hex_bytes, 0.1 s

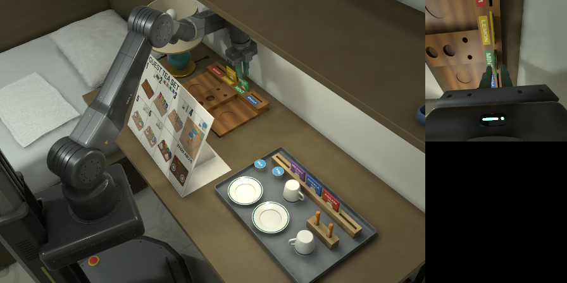R 15 1019 1313, 1 100 -1, 82 0 57, 18. Base. Camera 1126, -7 72 69, 100 10 0

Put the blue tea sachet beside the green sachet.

78A7E5748800800800C2C800800800
